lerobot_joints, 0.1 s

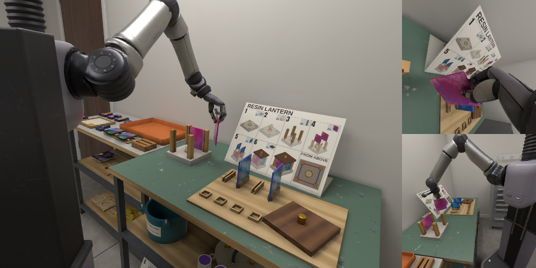R joints 141 21 -21 96 119 51 -80, 407 -469 210, -27 -3 -96, 1 -100 3, 1, tips 13 35 104, 18 48 105, 3 49 105, -9 34 56. Torso joints 828. Base. Camera -489 -350 438, 95 -6 -31, -5 -100 4
{"j1.pos": 141.2, "j2.pos": 20.9, "j3.pos": -21.0, "j4.pos": 96.3, "j5.pos": 119.3, "j6.pos": 50.6, "j7.pos": -80.1, "grip.pos": 1, "thumb_x.pos": 12.8, "thumb_y.pos": 35.1, "thumb_z.pos": 103.8, "index_x.pos": 17.7, "index_y.pos": 48.4, "index_z.pos": 105.3, "middle_x.pos": 3.0, "middle_y.pos": 48.7, "middle_z.pos": 104.9, "ring_x.pos": -8.7, "ring_y.pos": 34.0, "ring_z.pos": 55.6, "t1.pos": 827.7, "forward.pos": 0.0, "left.pos": 0.0, "turn_left.pos": 0.0}

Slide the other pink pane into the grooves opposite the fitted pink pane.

{"j1.pos": 146.3, "j2.pos": 15.4, "j3.pos": -17.7, "j4.pos": 103.4, "j5.pos": 112.5, "j6.pos": 44.4, "j7.pos": -83.8, "grip.pos": 0, "thumb_x.pos": 12.5, "thumb_y.pos": 44.0, "thumb_z.pos": 100.3, "index_x.pos": 17.3, "index_y.pos": 43.0, "index_z.pos": 103.5, "middle_x.pos": 3.5, "middle_y.pos": 45.7, "middle_z.pos": 103.4, "ring_x.pos": -8.7, "ring_y.pos": 34.0, "ring_z.pos": 55.7, "t1.pos": 827.4, "forward.pos": 0.1, "left.pos": 0.0, "turn_left.pos": 0.0}
